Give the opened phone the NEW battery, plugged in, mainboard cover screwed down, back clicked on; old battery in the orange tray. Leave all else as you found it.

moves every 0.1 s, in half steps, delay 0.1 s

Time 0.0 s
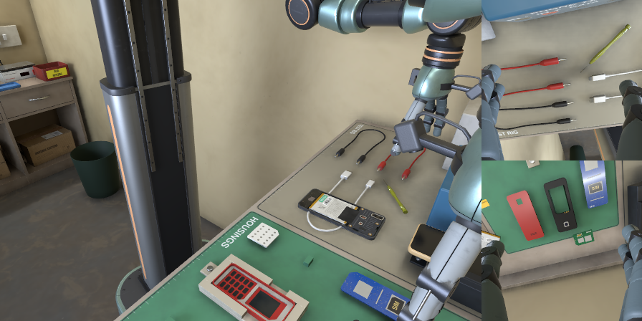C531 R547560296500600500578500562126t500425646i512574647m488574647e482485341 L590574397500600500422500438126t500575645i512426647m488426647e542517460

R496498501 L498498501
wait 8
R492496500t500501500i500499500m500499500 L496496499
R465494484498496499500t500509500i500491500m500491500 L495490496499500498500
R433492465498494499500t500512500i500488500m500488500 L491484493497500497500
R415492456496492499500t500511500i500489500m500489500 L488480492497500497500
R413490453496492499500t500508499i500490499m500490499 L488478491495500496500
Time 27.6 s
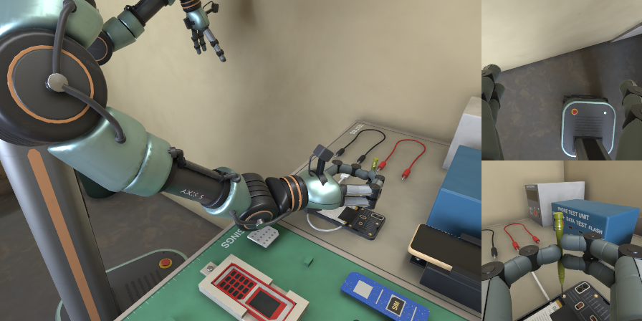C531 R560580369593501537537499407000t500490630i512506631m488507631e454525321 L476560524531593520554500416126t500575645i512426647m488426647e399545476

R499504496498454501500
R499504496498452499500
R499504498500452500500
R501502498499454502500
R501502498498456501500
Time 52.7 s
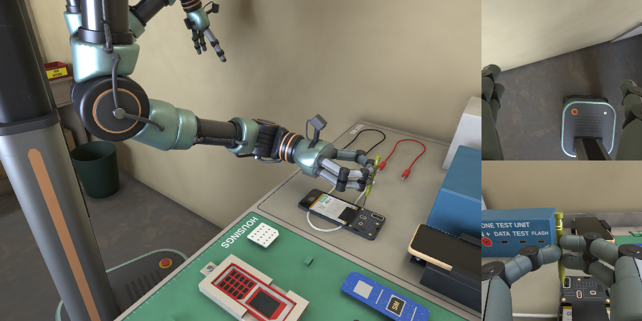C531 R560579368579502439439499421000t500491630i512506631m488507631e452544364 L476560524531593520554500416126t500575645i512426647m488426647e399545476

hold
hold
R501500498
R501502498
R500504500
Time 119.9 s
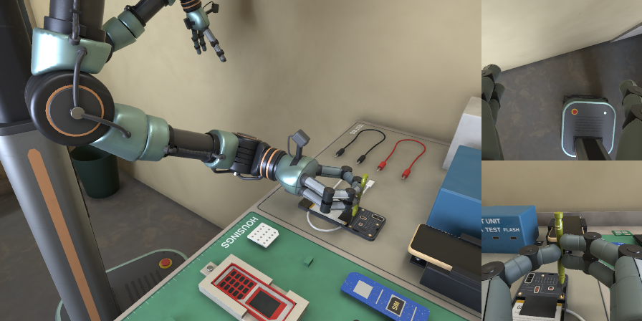C531 R550580356583502445445498416000t500490630i512506631m488507631e443539351 L476560524531593520554500416126t500575645i512426647m488426647e399545476

R500500500
R500504500
R498504499
hold
hold
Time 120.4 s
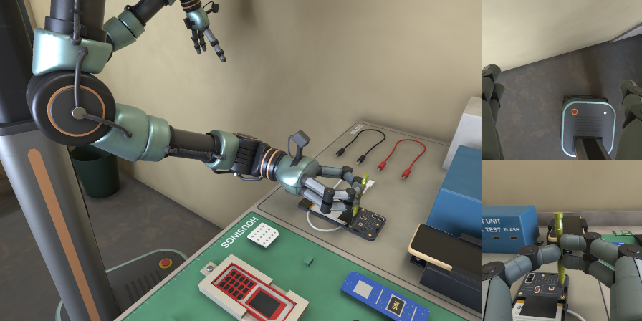C531 R550580356583502445445498416000t500490630i512506631m488507631e443539351 L476560524531593520554500416126t500575645i512426647m488426647e399545476

hold
R496502499500482500500
R496502499500464500500
R495502496500454500500
R497504495502452501500i500483487m500480481
R497504497502454501500
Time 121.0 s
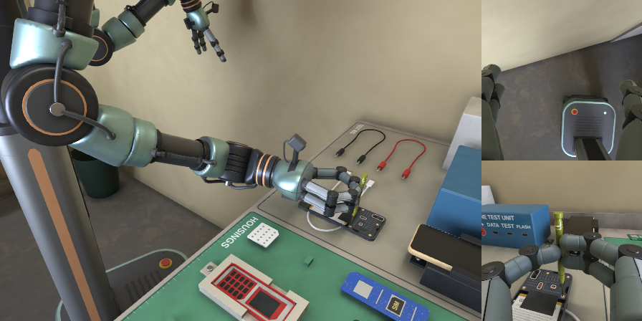C531 R550580356593501463463498407000t500490630i512506631m488507631e440535343 L476560524531593520554500416126t500575645i512426647m488426647e399545476

R497504497499454502500
R499504498499452502500
R499504496499454502500
R497504495499454502500
R497504497500454500500
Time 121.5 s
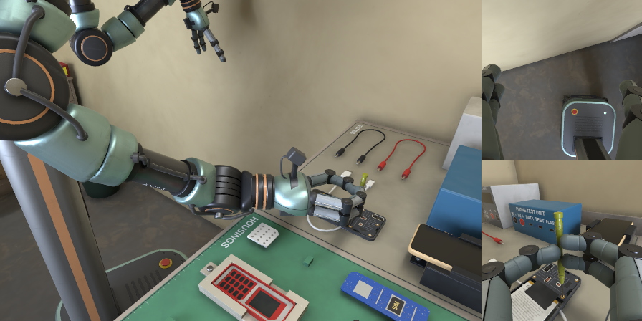C531 R551580357600501503503499400000t500490630i512506631m488507631e443525324 L476560524531593520554500416126t500575645i512426647m488426647e399545476

R499504498500454500500
R499502498499452502500
R499504496499452502500
R499504496499454502500
R499502498499456502500
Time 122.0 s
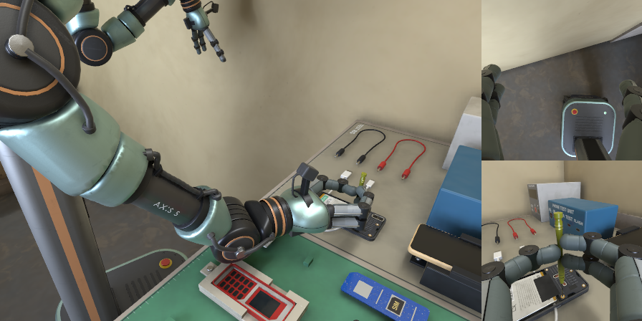C531 R551580357591501543543498410000t500490630i512506631m488507631e453517313 L476560524531593520554500416126t500575645i512426647m488426647e399545476

R499502498499454502500
R501502498500454500500
R501502498498456499500
R501498498498470501500
R500494500
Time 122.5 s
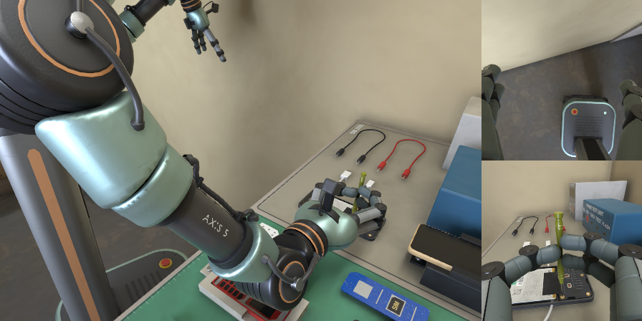C531 R550580358567501574574498433000t500490630i512506631m488507631e465515311 L476560524531593520554500416126t500575645i512426647m488426647e399545476

R498490499
R496488501500506500500
R496488501501534498500
R497492503501564498500
R493496504500580500500
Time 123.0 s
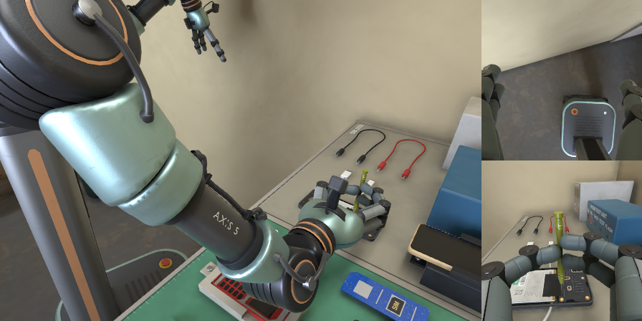C531 R551579357570501571571498430000t500490630i512506631m488507631e464513309 L476560524531593521554500416126t500575645i512426647m488426647e399545476

R493496504500584500500
R495498503500584500500
R497498503500588500500
R499500504500592500500
R499500504499596502500
